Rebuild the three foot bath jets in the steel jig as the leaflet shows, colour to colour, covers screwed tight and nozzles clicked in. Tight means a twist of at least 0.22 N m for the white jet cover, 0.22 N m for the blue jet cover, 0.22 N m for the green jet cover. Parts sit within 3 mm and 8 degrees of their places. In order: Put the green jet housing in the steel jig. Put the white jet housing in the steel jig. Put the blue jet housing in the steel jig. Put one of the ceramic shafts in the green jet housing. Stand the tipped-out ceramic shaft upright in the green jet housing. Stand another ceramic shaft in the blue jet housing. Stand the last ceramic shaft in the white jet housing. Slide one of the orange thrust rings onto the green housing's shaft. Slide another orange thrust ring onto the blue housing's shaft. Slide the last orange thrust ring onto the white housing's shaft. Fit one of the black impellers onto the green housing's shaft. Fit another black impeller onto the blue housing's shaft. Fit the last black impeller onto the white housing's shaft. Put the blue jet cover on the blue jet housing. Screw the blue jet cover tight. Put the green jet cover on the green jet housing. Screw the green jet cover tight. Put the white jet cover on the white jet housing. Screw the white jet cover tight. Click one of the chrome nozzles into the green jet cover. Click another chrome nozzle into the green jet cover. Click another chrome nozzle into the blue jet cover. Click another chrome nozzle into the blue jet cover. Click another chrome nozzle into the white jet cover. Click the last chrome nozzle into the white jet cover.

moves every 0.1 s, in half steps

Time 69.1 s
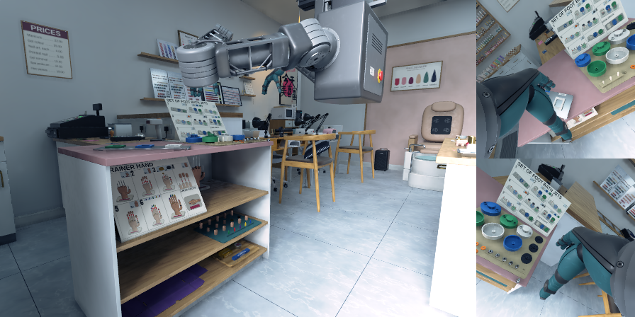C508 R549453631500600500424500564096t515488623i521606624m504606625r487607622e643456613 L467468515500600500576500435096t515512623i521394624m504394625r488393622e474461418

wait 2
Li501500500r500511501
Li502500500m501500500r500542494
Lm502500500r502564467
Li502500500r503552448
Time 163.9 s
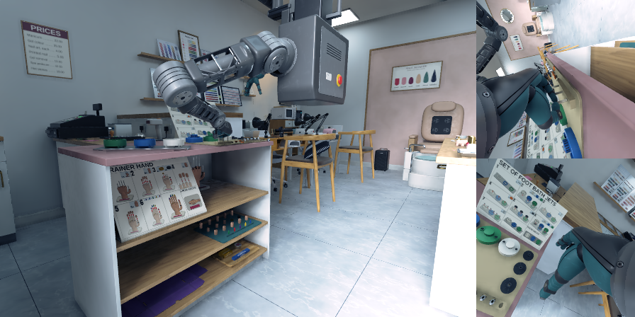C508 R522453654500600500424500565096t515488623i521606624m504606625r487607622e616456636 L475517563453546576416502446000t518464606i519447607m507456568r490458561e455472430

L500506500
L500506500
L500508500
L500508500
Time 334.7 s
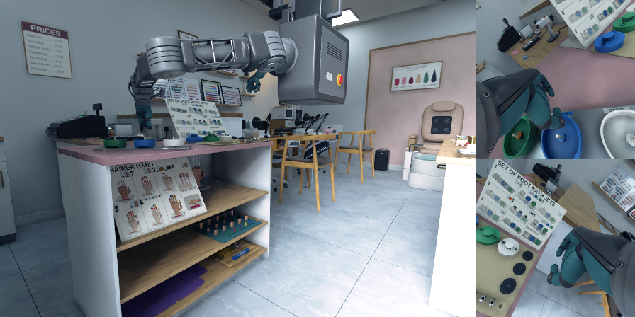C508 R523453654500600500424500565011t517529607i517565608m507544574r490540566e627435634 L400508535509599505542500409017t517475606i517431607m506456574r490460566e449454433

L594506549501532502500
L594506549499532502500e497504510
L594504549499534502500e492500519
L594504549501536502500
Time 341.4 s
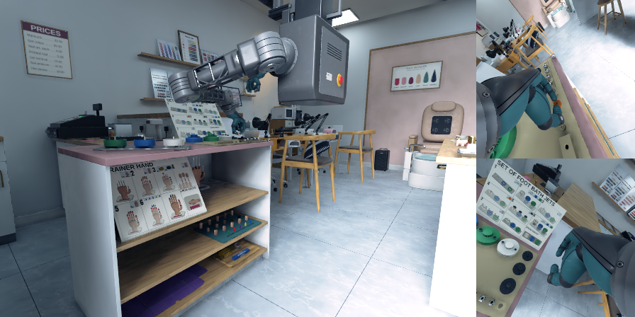C508 R523453654500600500424500565011t517529607i517565608m507544574r490540566e627436634 L498515584500600500441500419006t518471607i519444608m507455565r490459558e449466483

L416476446500474500500
L412484444500470500500e482478415
L413488442498468499500e487476412
L413490442498466499500e494480417
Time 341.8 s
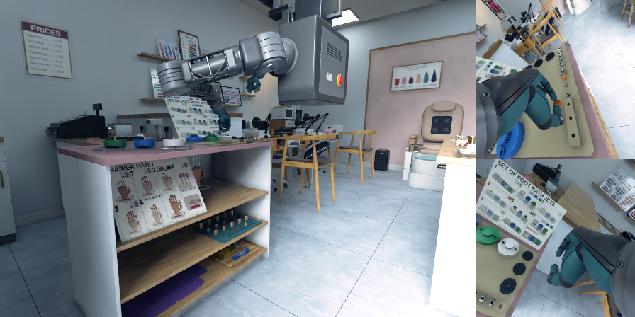C508 R523453654500600500424500565011t517529607i517565608m507544574r490540566e627436634 L482511574500600500457500410006t517471607i519444609m507456564r490458557e445461464

L414490445500464500500e499482420
L418492446500464500500
L420490447500464500500
L419492449500464500500
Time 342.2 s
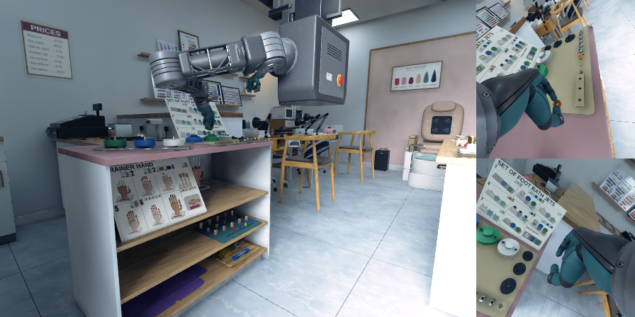C508 R523453654500600500424500565011t517529607i517565608m507544574r490540566e627436634 L461509560500600500487500401006t517471607i519444609m507456564r490458557e445458447

L421492449500466500500
L421492449498466499500
L421490449498464499500
L419490449499464502500
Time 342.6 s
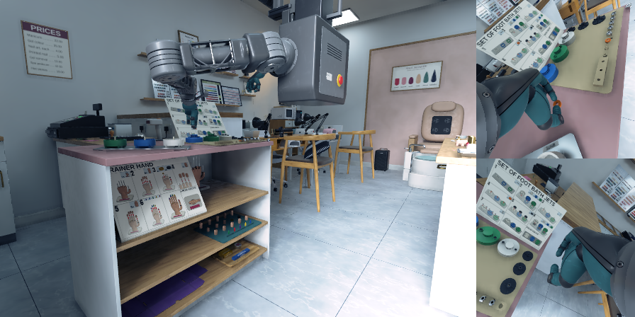C508 R523453654500600500424500565011t517529607i517565608m507544574r490540566e627436634 L444507549501600500513500401006t517471607i519444609m507456564r490458557e448455435

L418492446499464502500e515480458
L416492446500464500500e514478460
L414490445500464500500
L413492442500466500500
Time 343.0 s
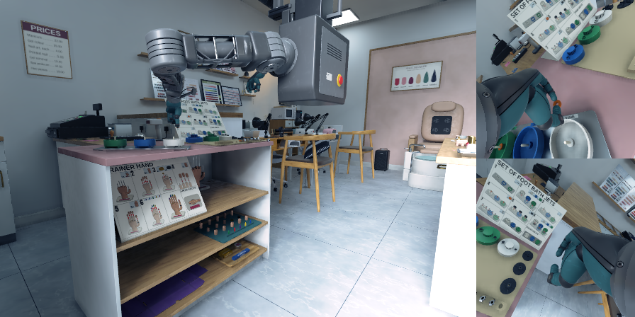C508 R523453654500600500424500565011t517529607i517565608m507544574r490540566e627436634 L426505537500600500540500408006t517471607i519444609m507456564r490458557e451451426

L413490442499470502500
L418496446499474502500
L425500450500478500500
L434508457500482500500
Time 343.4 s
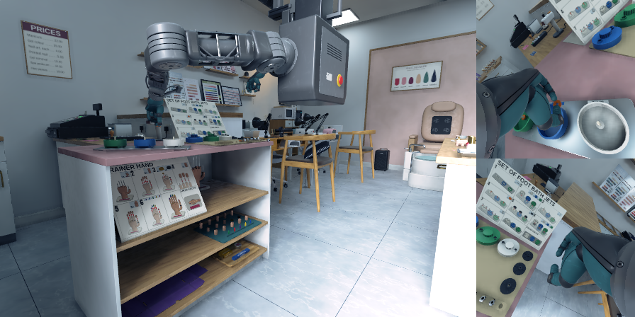C508 R523453654500600500424500565011t517529607i517565608m507544574r490540566e627436634 L410504527500600500556500417006t517471607i519444609m507456564r490458557e454450421

L444516464500486500500
L460524473499490502500
L477530485i501506497
L490532493
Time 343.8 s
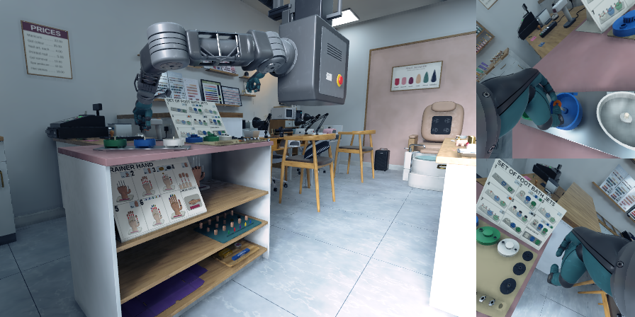C508 R523453654500600500424500565011t517529607i517565608m507544574r490540566e627436634 L398508520500600500564500423006t517471607i519444609m507456564r490458557e454450421

L497524497
L500514500
hold
hold
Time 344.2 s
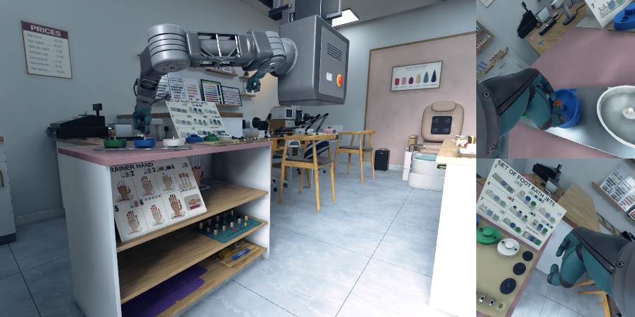C508 R523453654500600500424500565011t517529607i517565608m507544574r490540566e627436634 L398512519500600500564500423006t517471607i519444609m507456564r490458557e454451421

hold
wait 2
L495504503507500492500
L491506503513500485500
L491506502510500488500
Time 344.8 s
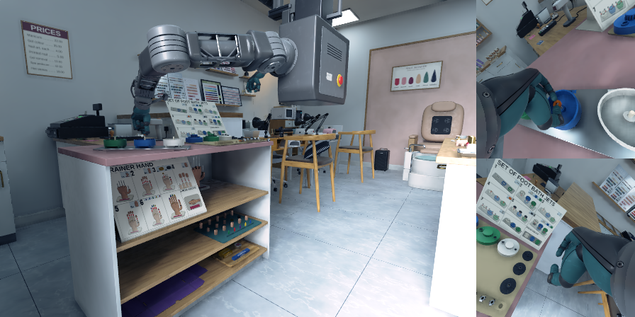C508 R523453654500600500424500565011t517529607i517565608m507544574r490540566e627436634 L397513520505600505563500423006t517471607i519444609m507456564r490458557e454452421

L494506500506500495500
L498506501
hold
hold
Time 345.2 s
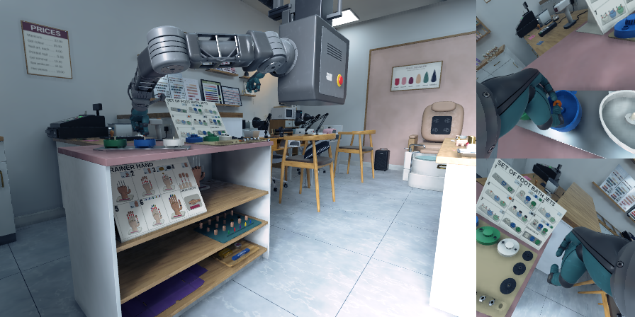C508 R523453654500600500424500565011t517529607i517565608m507544574r490540566e627436634 L396514520507599507563501423006t517471607i519444609m507456564r490458557e454452422

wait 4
L498502499
L496502499
L496504501
L498504501
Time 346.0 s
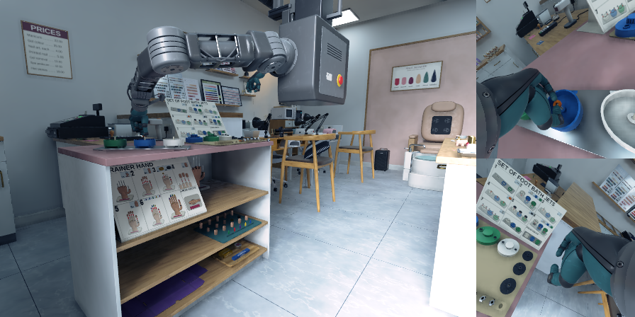C508 R523453654500600500424500565011t517529607i517565608m507544574r490540566e627436634 L396514520507599507564501423006t517471607i519444609m507456564r490458557e454452422

L500504500
L500504500
L500506500
L500508500
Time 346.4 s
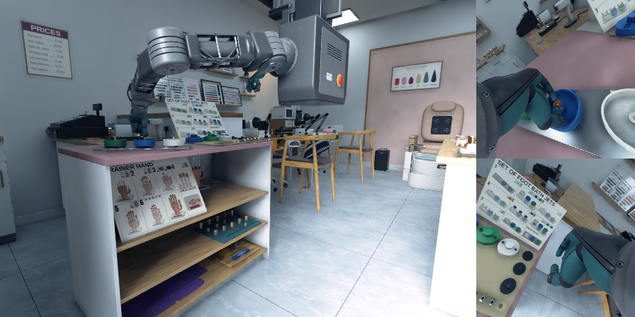C508 R523453654500600500424500565011t517529607i517565608m507544574r490540566e627436634 L396515520507599507563501423006t517471607i519444609m507456564r490458557e453453422

L500508500
L500508500t500499499i501506496
L500508500
L500508500
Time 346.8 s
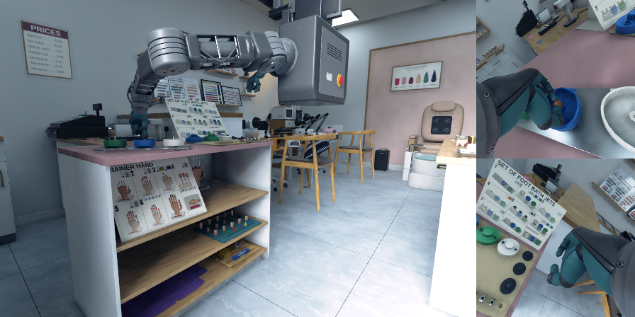C508 R523453654500600500424500565011t517529607i517565608m507544574r490540566e627436634 L396517520507599507563501423007t518471607i519444608m507456564r490458557e453453422

L500508500
L500508500
hold
hold
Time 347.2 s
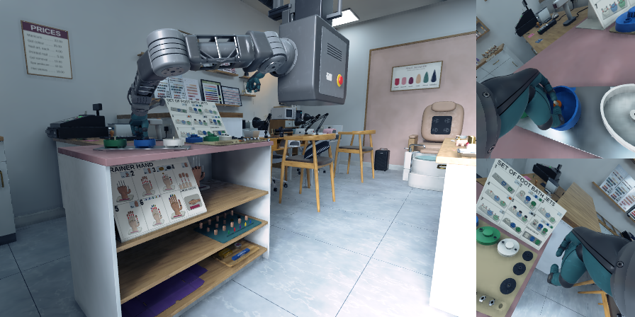C508 R523453654500600500424500565011t517529607i517565608m507544574r490540566e627436634 L396519520507599507564501423007t518472607i519445608m507456564r490458557e453454422

hold
Lt499499499i500503498
Lt500499500i500501500
Lt500502500i500498500
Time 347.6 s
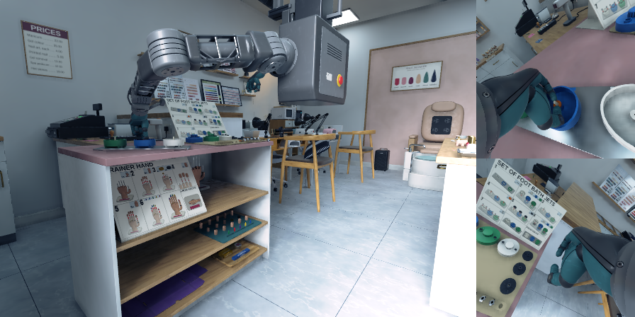C508 R523453654500600500424500565011t517529607i517565608m507544574r490540566e627436634 L396519520507599507564501423007t518472607i519445608m507456564r490458557e453454422

Lt500505500i500495500
Lt499509500i499486500m500501502r500501502
Lt499504499i498488500m500501505r500501505
Lt499499499m500501507r500501505
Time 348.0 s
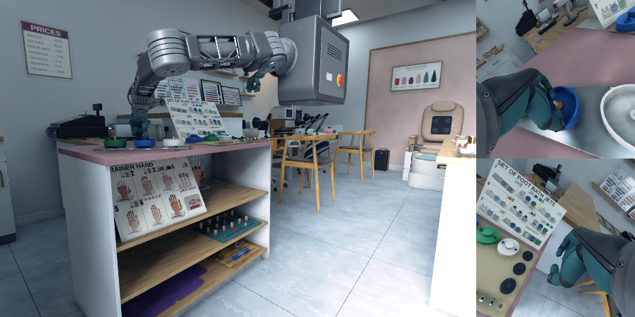C508 R523453654500600500424500565011t517529607i517565608m507544574r490540566e627436634 L396518520507599507564501423017t517478607i519436608m507456565r490459558e453454422

Lm500500506r500501506
Lm500500505
hold
L500492500r500500501
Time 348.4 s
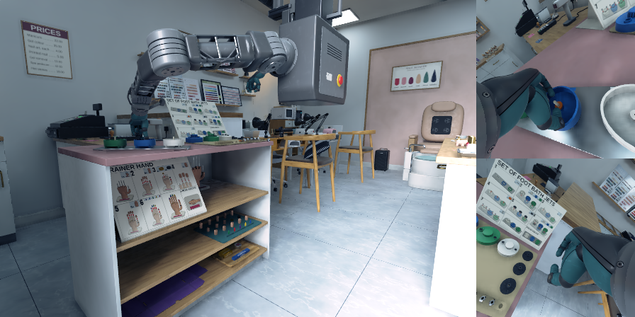C508 R523453654500600500424500565011t517529607i517565608m507544574r490540566e627436634 L396518520507599507564501423017t516476606i517431608m507457573r490460565e453453422

L500478500r500500501
L507464504
L519456512e499480498
L538458526500502500500e498482499
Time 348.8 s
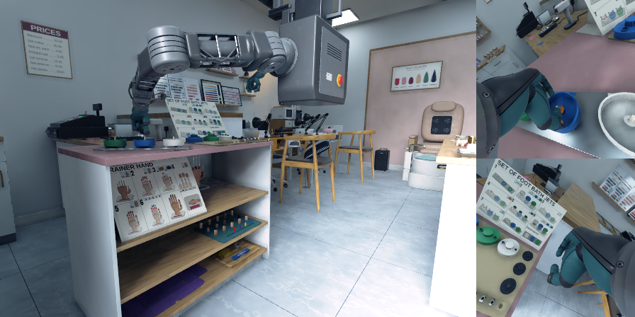C508 R523453654500600500424500565011t517529607i517565608m507544574r490540566e627436634 L398512522507599507563501423017t516475606i517431608m507457574r490460566e454451422

L560470543498504501500
L581486556
L590494563499504502500
L590500563
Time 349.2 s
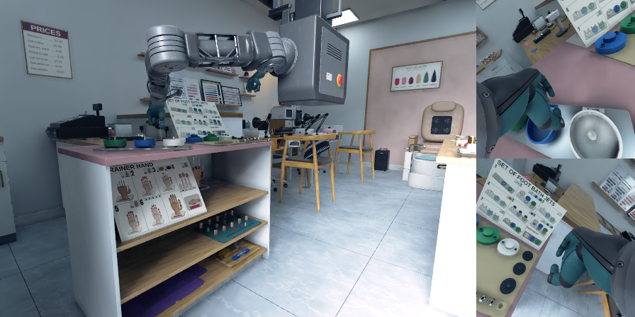C508 R523453654500600500424500565011t517529607i517565608m507544574r490540566e627436634 L414507532506600506561501421017t516475606i517431608m507457574r490460566e452451424

L590504563498504501500
L590506563498506501500
L590506563499506502500
L592506563499504502500
